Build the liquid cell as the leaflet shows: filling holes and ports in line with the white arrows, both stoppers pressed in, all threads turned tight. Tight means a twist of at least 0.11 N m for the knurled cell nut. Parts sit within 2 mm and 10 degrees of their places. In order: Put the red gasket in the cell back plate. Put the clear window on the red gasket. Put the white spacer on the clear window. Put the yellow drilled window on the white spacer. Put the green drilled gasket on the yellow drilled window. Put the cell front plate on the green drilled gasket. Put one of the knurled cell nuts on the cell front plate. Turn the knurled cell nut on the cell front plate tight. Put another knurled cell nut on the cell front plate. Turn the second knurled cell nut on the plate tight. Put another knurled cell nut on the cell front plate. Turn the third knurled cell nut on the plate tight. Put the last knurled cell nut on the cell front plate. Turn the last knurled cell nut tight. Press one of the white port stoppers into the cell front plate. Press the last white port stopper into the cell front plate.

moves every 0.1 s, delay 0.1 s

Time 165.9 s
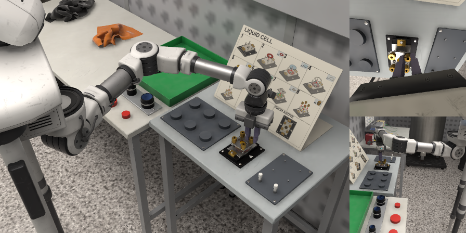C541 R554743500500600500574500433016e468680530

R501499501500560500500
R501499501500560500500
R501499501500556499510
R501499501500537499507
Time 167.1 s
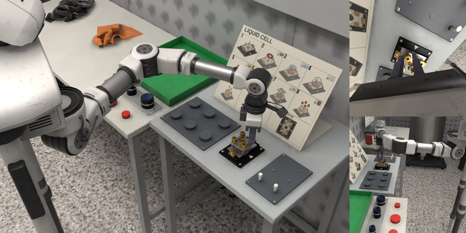C541 R554743500500600500507500400023e469681530

R500500500500440500500e500499500
R500500500500440500500
R500500500500440500500
R500500500500440500500
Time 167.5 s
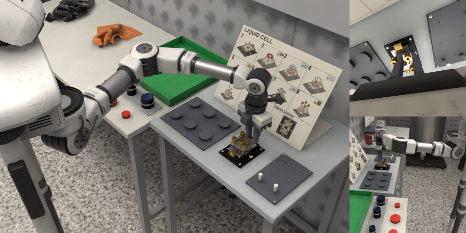C541 R554743500500600500572500431023e468680530

R500500500500440500500
R500500500500440500500
R500500500500440500500
R500500500500440500500
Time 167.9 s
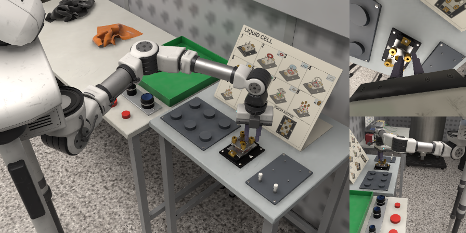C541 R554743500500600500600500507023e469678530

R500500500500440500500
R500500500500440500500
R500500500501440500500
R500500500501440500500
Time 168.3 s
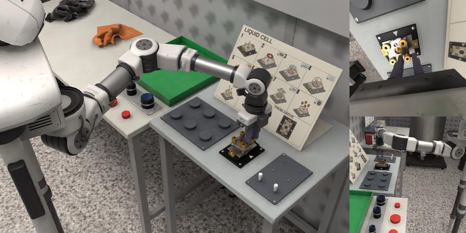C541 R554743500500600500562500579023e469676529

R500500500500440500500
R500500500500440500500
R500500500500440500500e500496499
R500500500500440500500
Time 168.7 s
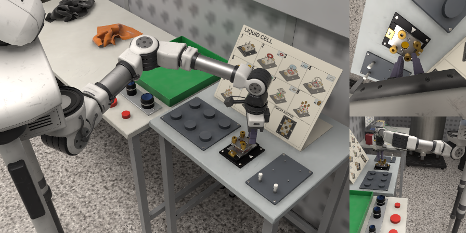C541 R554743500499600500483500599023e469673528

R500500500500440499500
R500500500501440500500
R500500500501440500500
R500500500500440500500
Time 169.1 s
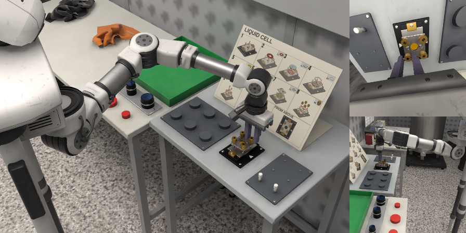C541 R554743500500600500416500554023e469670527

R499500500500443500486
R499500500500463500500
R500500500500485500500
hold
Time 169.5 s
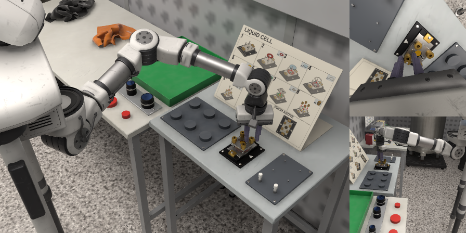C541 R554743500500600500400500493022e469668527

hold
hold
R500500500500500500493
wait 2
R500500500500523500500
R500500500500546500500
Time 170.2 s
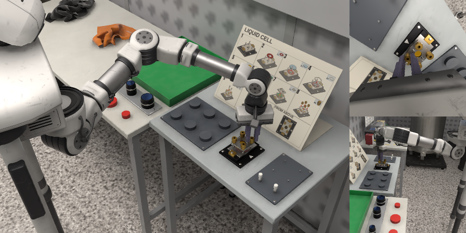C541 R554743500500600500400500494015e469668527

R500500500500559500500
R500500500500560500500
R500499500500560500500
R500499500500560500500
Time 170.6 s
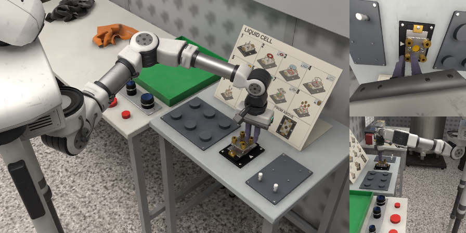C541 R554743500500600500426500568015e469671528

R500499500500560500500
R500499500500560500500
R500499500500560500500
R500499500500560501500
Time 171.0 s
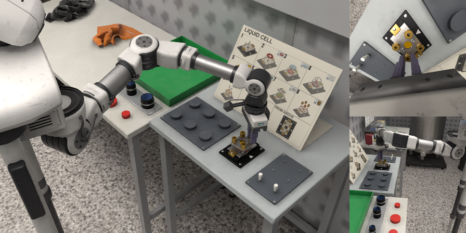C541 R554743500500600500500500600015e468674529

R500499500500560501500
R500499500500560500500
R500499500499560500500
R500499501499560500500
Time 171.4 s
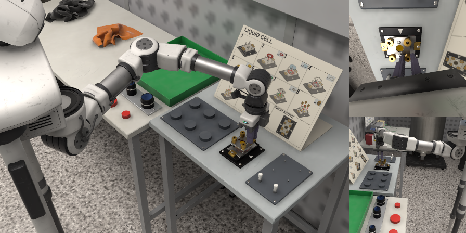C541 R554743500500600500574500567015e468677529

R501499501500561500500
R501499500500561500500
R501499500500560500500
R501499501500560500500
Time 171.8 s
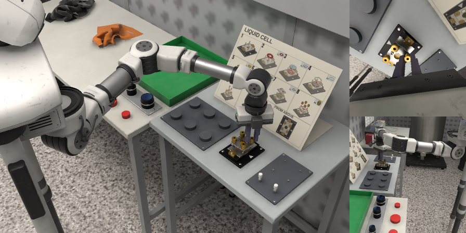C541 R554743500500600500599500489015e468679530

R501499501500560500500
R501499501500560500500
R501499500500560500500
R501499500500560500500
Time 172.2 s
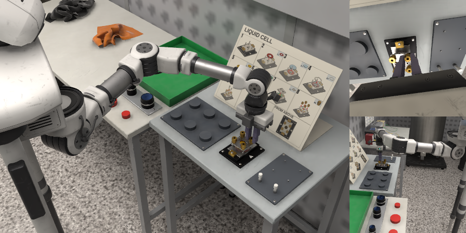C541 R554743500500600500558500419015e469681530

R501499500500560500500
R501498501500556500510
R501498501500537500507
hold
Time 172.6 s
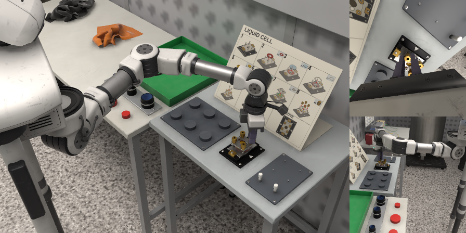C541 R554743500499600500483500401015e469682530

R500499500500503499500
R500501499500496500500
R500501500500477500500
R500500500500455500500
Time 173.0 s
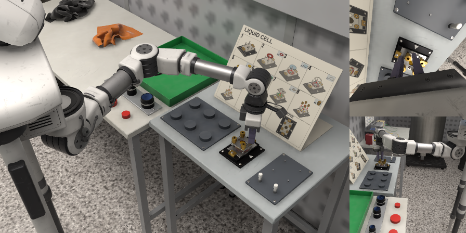C541 R554743500500600500482500402022e469682530

R500500500500443500500
R500500500500440500500
R500500500500440500500e500500500
R500500500500440500500
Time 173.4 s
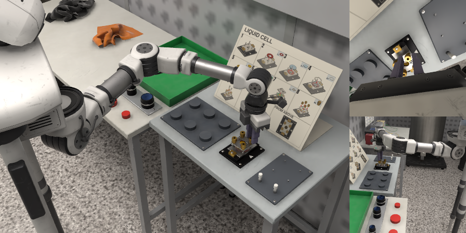C541 R554743500500600500556500417022e469680530

R500500500500440500500
R500500500500440500500
R500500499500440500500
R500500500500440500500
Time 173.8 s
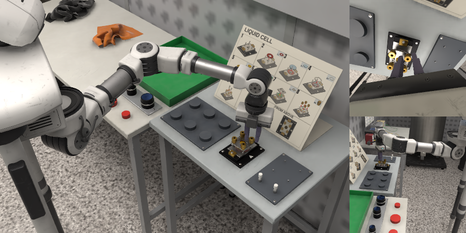C541 R554743500500600500599500486022e469679530

R500500500501440500500
R500500500501440500500
R500500499500440499500
R500500500500440499500
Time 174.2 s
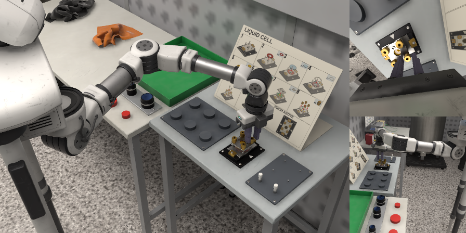C541 R554743500499600500577500564022e469677529

R499500501500440500500
R500500500500440500500
R500500500500439500500
R500500500500440500500
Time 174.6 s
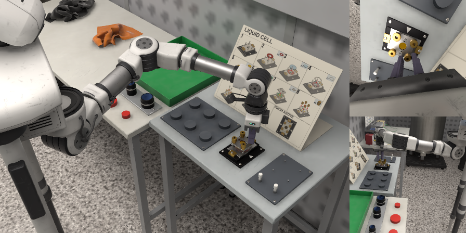C541 R554743500500600500504500600022e469674529

R500500500500440500500
R500500500500440500500e500495499
R500500500501440500500
R500500500501440500500
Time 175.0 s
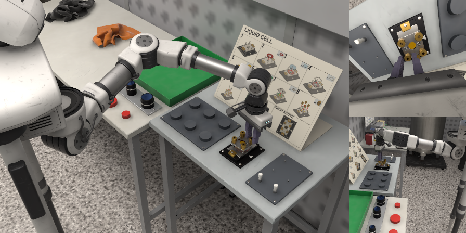C541 R554743500500600500428500570022e469671528

R500500500500440500500
R500500500500444500486
R500500501500463500500
R500500500500484500500
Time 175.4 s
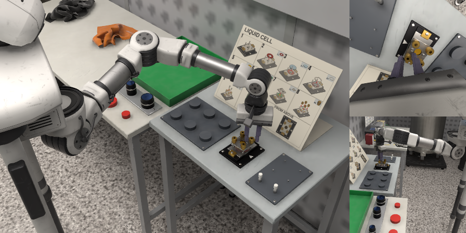C541 R554743500500600500400500498022e469668527

hold
hold
hold
hold
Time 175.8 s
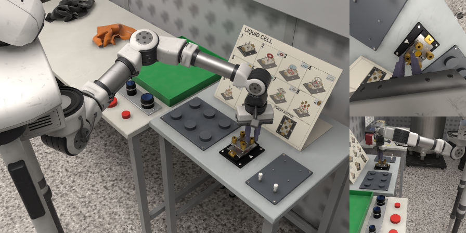C541 R554743500500600500400500492016e469668527

hold
R500500500500524500500
R500500500500547500500
R500500500500559500500
R500500500500559500500
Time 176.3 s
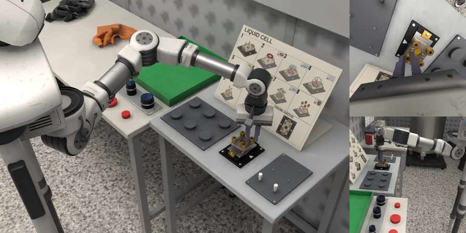C541 R554743500500600500405500532016e469670528

R500499500500560500500
R500499500500560500500
R500499500500560500500
R500499500500560500500
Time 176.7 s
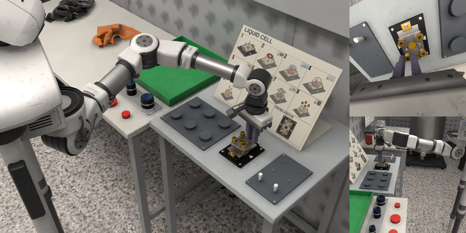C541 R554743500500600500460500592016e469673528

R500499500500560500500
R500499500500560501500
R500499500500560501500
R500499500500560500500
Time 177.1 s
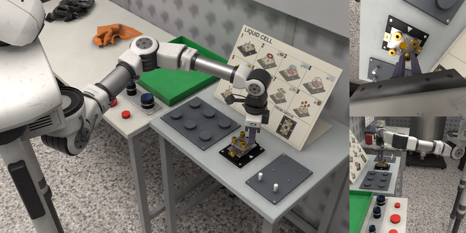C541 R554743500500600500541500591016e469676529

R500499501499560500500
R500499501499560500500
R500499501500560500500
R500499501500560500500
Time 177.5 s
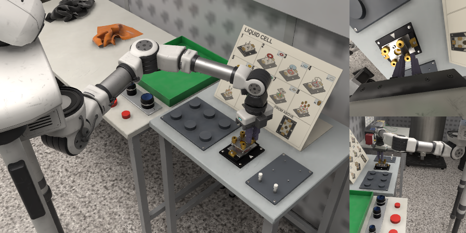C541 R554743500500600500595500531016e468678530

R501499501500560500500
R501499501500561500500
R501499500500561500500
R500499499500561500500
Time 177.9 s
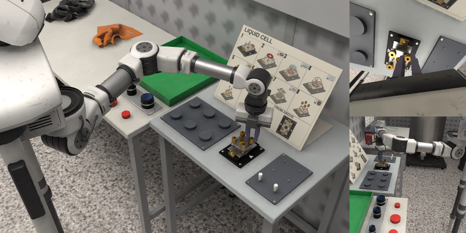C541 R554743500500600500587500450016e468680530

R500499499500561500500
R500499500500561500500
R500499500500561500500
R499499500500557500500
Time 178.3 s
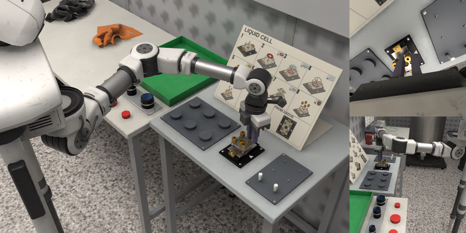C541 R554743500500600500521500402016e469682530

R499500500500537500500
R500500501500516500500
hold
hold
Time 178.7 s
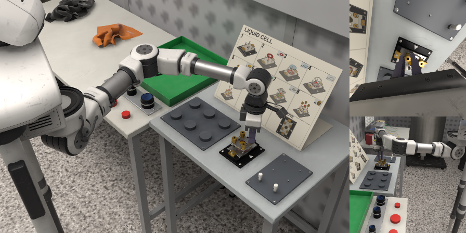C541 R554743500500600499478499402016e469682530

R500500500501500500511
hold
hold
hold
